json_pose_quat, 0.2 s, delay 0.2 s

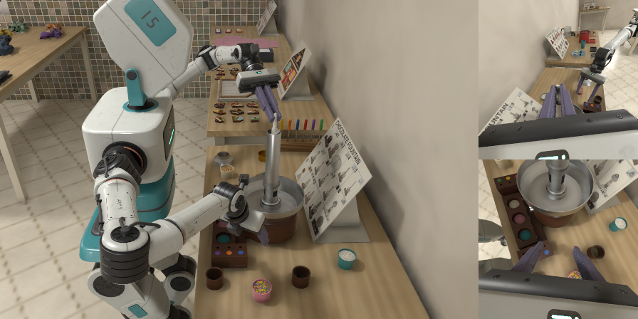R 387 -190 131, 25 43 -87, 87 -50 0, 78. L 458 2 423, 31 -81 -50, -93 -36 0, 11. Base. Camera 336 -1056 910, 1 86 -51, 100 -2 0
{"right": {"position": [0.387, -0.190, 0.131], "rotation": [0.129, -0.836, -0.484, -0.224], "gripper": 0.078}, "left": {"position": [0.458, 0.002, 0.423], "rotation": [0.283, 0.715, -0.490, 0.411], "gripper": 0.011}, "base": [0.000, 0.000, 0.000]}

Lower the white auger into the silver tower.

{"left": {"position": [0.458, 0.002, 0.400], "rotation": [0.282, 0.715, -0.491, 0.411], "gripper": 0.000}}
